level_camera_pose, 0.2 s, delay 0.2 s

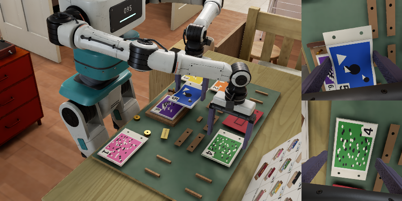R 279 784 872, 0 100 0, -84 0 54, 119. L 170 754 1105, 1 100 0, 84 -1 -55, 102. Base. Camera 844, 1 58 81, 100 -1 0
R570696468500600500416500554119 L542689526501600500584499445102 B500500500

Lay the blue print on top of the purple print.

L531690523500600500583500445101
